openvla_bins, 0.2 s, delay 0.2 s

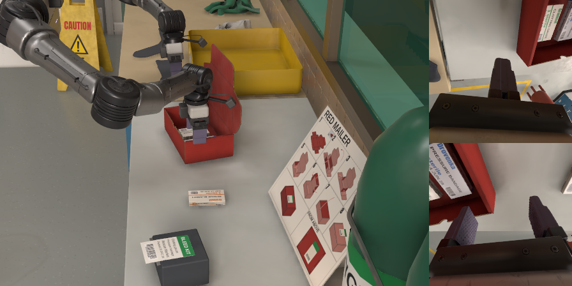R -53 -33 1868, -1 85 52, 23 51 -83, 79. L -128 -235 2163, 9 97 23, 11 22 -97, 0. Camera 1827, 1 -87 -50

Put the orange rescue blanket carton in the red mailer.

123 150 97 128 136 132 215 128 128 128 128 128 128 1
